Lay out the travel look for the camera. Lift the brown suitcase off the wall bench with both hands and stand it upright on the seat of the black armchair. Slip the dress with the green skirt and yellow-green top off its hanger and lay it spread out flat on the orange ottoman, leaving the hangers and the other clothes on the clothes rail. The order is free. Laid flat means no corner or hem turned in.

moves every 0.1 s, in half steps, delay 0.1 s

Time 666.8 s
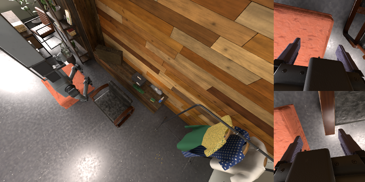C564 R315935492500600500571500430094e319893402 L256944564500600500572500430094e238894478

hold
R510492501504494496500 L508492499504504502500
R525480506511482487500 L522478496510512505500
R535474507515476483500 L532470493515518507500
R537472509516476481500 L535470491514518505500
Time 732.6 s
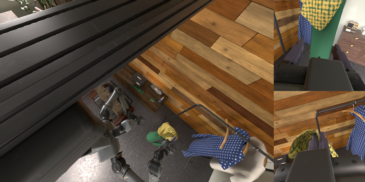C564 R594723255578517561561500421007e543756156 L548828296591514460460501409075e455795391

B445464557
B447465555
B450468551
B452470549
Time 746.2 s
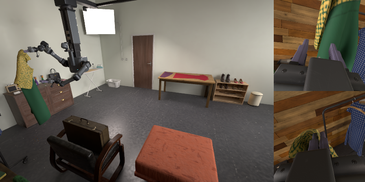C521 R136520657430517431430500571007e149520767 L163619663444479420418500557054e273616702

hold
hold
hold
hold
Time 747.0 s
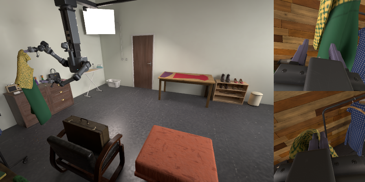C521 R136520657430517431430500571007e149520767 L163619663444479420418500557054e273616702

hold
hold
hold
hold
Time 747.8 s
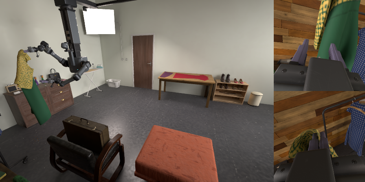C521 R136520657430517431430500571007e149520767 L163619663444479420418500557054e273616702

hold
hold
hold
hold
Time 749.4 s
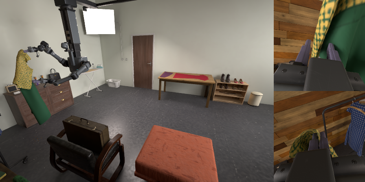C521 R136519657430517431430501571007e149520767 L150613643444479420418500557044e264611703

L477490469
L484494481
hold
hold
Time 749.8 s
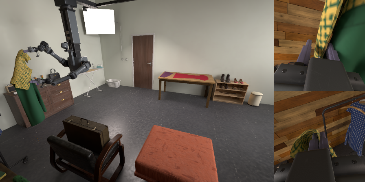C521 R136519657430517431430501571007e149520767 L145611637444479420418500557040e258610705

L501500498500500500460
hold
hold
hold
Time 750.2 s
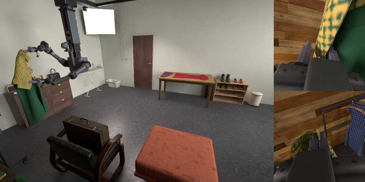C521 R136520657430517431430500571007e149520767 L145611637444479420418500558040e258610705

hold
hold
hold
hold
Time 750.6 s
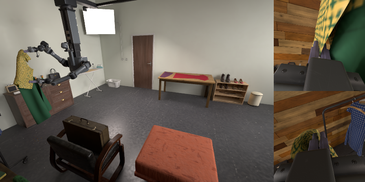C521 R136520657430517431430500571007e149520767 L145611637444479420418500558007e258610705

L500498500
hold
hold
hold
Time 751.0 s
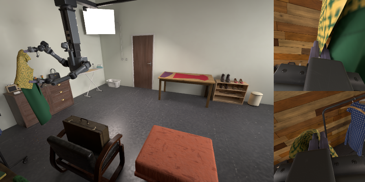C521 R136520657430517431430500571007e149520767 L145611637444479420418500558007e259610705

hold
hold
R497488510501492513500 L526470505492502490500
R497480518503482526500 L551442510484504481500
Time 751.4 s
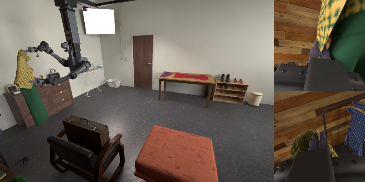C521 R136520657430517431430500571007e149520767 L145611637444479420418500558007e259610705

R496478522505478528500 L564432507483506479500e595448456
R496480522505478528500 L562432509483506479500e595440464
R496478522502478530500 L562430509484506477500e593440472
R496478522502478530500 L562430509484506477500e594442482
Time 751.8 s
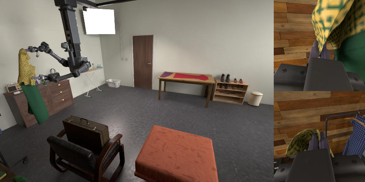C521 R135516662439506421421483560007e137519777 L158597639438479425422519559007e278600696

R498478522505478528500 L564430509483506479500e590442490
R498480522505478528500 L561432511481506478500e586440497
R498480522505478528500 L561434511481508478500
R498480522505478528500 L561434511484508477500
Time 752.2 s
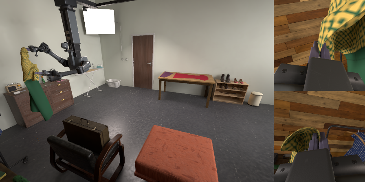C521 R135511667452497412419464545007e125519789 L172582642431481430429540559007e297587693

R498478522505478528500 L564432509484506477500
R498482522504478530500 L562432509483506479500
R500482523504478530500 L559432510483506479500e572448526
R500484521505478528500 L557432512484506477500e567450529
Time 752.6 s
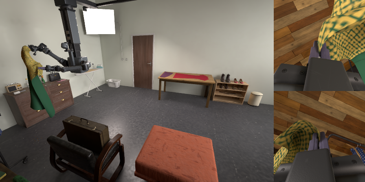C521 R134507672469492405423444530007e115524801 L186568644425484436441558555007e316576697

R505484520503478528500 L556428514484506477500e561450534
R507488521503478528500 L554428515485506479500
R509492521505478528500e470534525 L554428515485506479500
R509490519504478530500 L552422514483506479500
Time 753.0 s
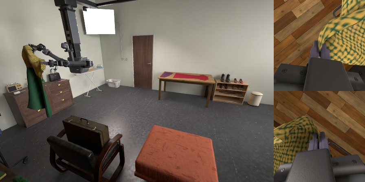C521 R135505677487491401433428516007e109529810 L198553647420489441454574549007e329566704

R508494517504478530500 L552424514484506477500
R509494519505478528500 L552424514484506477500
R509492519505478528500 L552424514483506479500
R509492519505478528500 L550424516483506479500
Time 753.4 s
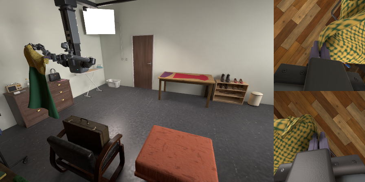C521 R137503681505494400449414502007e104534814 L210536651416496446470586540007e338558711

R509494521505478528500 L552424516483506479500e519464530
R509496521505478528500 L552426516483506479500
R509496519505478528500 L552426514483506479500
R509496521505480528500 L552424514483506479500
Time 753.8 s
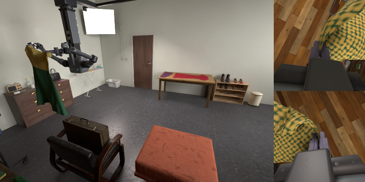C521 R140502686523501403470405492007e103536818 L221519654413504450487595529007e343551717

R509496521505480528500 L552424516484506477500
R507496521505480526500 L550430516485506479500
R503498511504488516500 L530456510491504489500
R501500502501496504500
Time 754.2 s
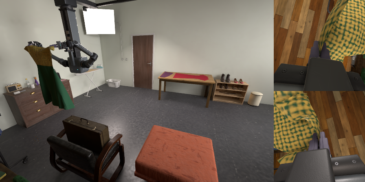C521 R142501690536511408492401485007e104535819 L233503658412512453504598518007e343544722

hold
L499500498
hold
hold
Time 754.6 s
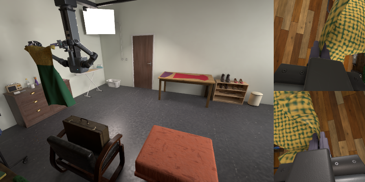C521 R142502691538512408494401484007e104535819 L234502658412513454506598516007e343543722

hold
hold
hold
hold
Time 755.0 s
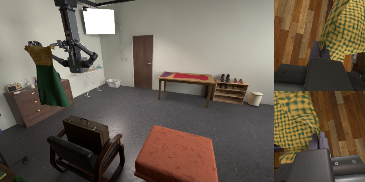C521 R142502691538512408494401484007e104535819 L234502658412513454506598516007e342543722

hold
hold
hold
hold
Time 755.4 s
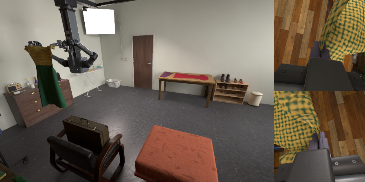C521 R142502691538512408494401484007e104535818 L234502658412513454505598516007e343543722

hold
hold
hold
hold
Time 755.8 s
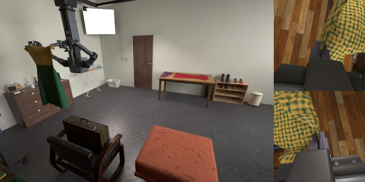C521 R142502691538512408494401484007e104535819 L234502658412513454505598516007e343543722

hold
hold
hold
hold
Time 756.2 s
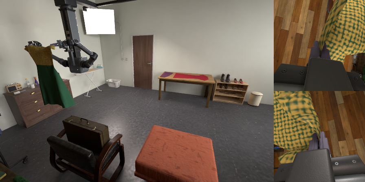C521 R142502691538512408494401484007e104535819 L234502658412513454505598516007e343543722

hold
hold
hold
hold
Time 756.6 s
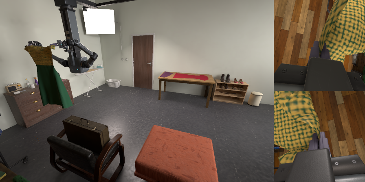C521 R142502691538512408494401484007e104535819 L234502658412513454505598516007e343543722

hold
hold
hold
hold
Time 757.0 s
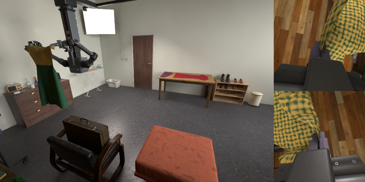C521 R142502691538512408494401484007e104535819 L234502658412513454505598516007e343543722

hold
B500500502
B500500508
B501501515
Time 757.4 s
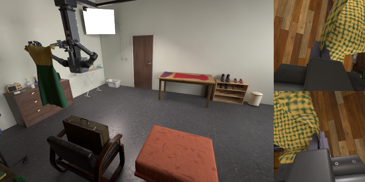C521 R142502690538512408494401484007e104535818 L234502658412513454505598516007e343543722

B502502522
B502503529
B502503536
B503504542
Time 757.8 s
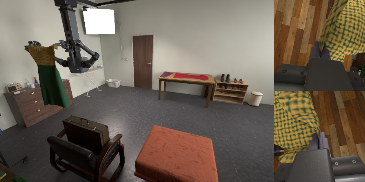C521 R151502684544512411495401484007e104535809 L245502657416513448504598517007e349543728

B503504548
B504505554
B504505559
B504506564
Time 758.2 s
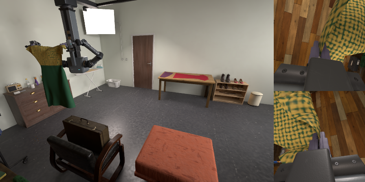C521 R171502671557512419498401483007e107535787 L268502658424513436502598517007e360543744

B504506569
B505507572
B505507576
B505507578
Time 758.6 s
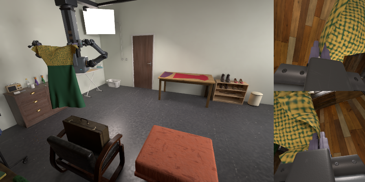C521 R204502657572512432501401483007e116535758 L301502665439513422498598517007e373543769

R498498501499500502500 B505507580
B506507580
R500500500 B506507581
B505508582
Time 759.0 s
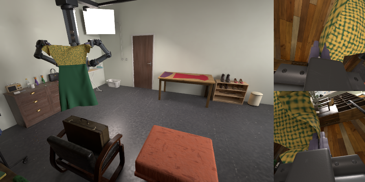C521 R244501651587513452506401484007e135534727 L337502682460513409494599516007e381543800

B505508581
B505507579
L500498500 B505507577
R498498499 B505507575
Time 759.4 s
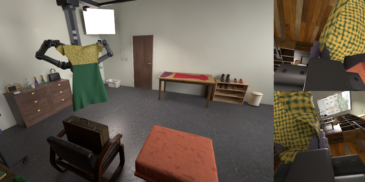C521 R286502654596513475510401486007e161534701 L367502708484513402490599514007e381543833

B505506572
B504506568
B504506564
B504505559
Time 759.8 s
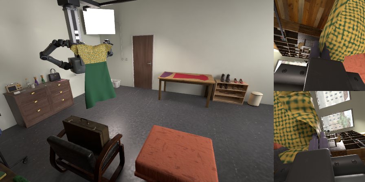C521 R321501666599513497513401489007e189534684 L389502737506513401487599512007e374543862

B504504553
B503504547
B503504541
B503503535
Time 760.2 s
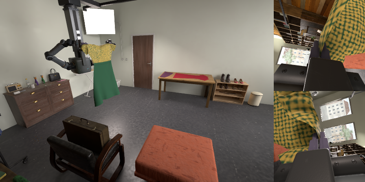C521 R345501680598513514514401491007e212534675 L400502761523513403486599509007e365543882

B502503528
B501502521
B501501513
L500498500500500500500 B501500506
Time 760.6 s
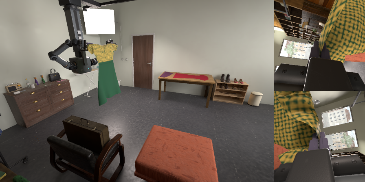C521 R357502689597513523515401492007e225534672 L404502775532513406485599508007e358543892

B502500502
B506499500
B512498500
B518497501
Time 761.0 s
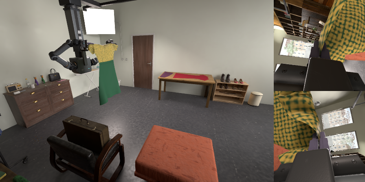C521 R359502690596513524515401492007e227534671 L406502776533513406485598508007e358543893

B523497501
B529496501
B534494502
B539493502
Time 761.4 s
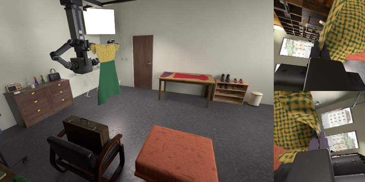C521 R368502684596513524515401492007e236534665 L414502770533513406485598508007e366543887

B543493502
B548493502
B552492502
B556491502
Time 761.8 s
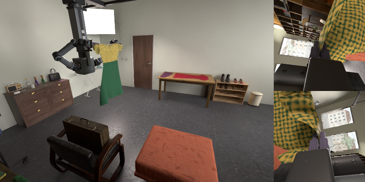C521 R384502673596513525515401492007e252534653 L429502759533513407485598508007e381543876

B559491502
B562491503
B564490503
B567489503
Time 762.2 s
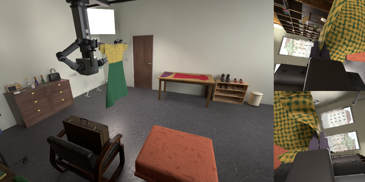C521 R406502658596513526515401493007e274534637 L451502745534513407485598508007e401543860

B568489503
B569489503
B571489503
B572489503
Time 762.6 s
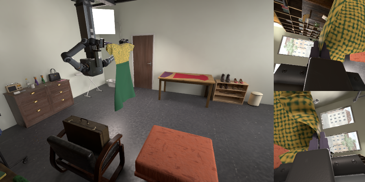C521 R431502640596513526515401493007e300534618 L475502728535513407484598508007e425543843

B571489502
B570489502
B569489503
B568489503
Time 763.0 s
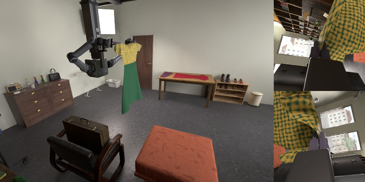C521 R458501622595513527515401493007e327534599 L502501710536513407484598508007e451543825

B566490503
B564490503
B562490503
L500500500 B558491502
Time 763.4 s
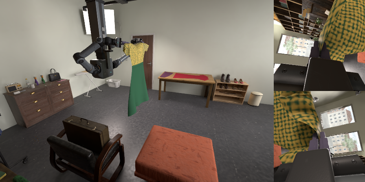C521 R484501605595513528515401493007e353534581 L526502694537513408484598508007e474543808

B554491502
B551492502
B547493502
B542494502
